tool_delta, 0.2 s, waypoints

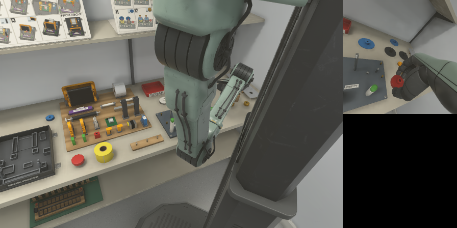R 300 635 824, 0 100 0, 21 0 98, 40, tips 20 27 149, 31 86 150, 8 85 149, -14 51 67. Base. Camera 747, 4 67 75, 100 -6 0

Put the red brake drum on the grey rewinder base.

R550480484500501491485t502519496i499490498m500492497r500500500 B500500500
